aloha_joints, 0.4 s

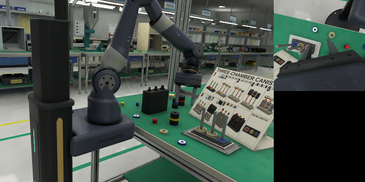R joints 26 24 100 -22 72 -46, 320 -217 148, -38 -22 -90, -49 87 0, 52. Torso joints 464. Base. Camera -428 -757 413, 64 73 -25, 76 -64 7
[0.457, 0.425, 1.745, -0.388, 1.259, -0.800, 0.47, 0.464, 0.000, 0.000, 0.000]

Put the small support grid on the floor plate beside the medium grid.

[0.490, 0.486, 1.860, -0.315, 1.170, -0.531, 0.47, 0.464, 0.000, 0.000, 0.000]
